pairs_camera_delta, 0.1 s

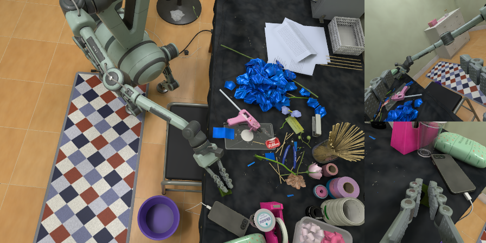R 161 235 947, 52 84 15, -79 54 -27, 13. L 188 -529 978, -61 74 -26, -75 -45 48, 116. Camera 1703, 5 -37 -93

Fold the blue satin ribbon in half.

R: position x=+0 y=+0 z=+0
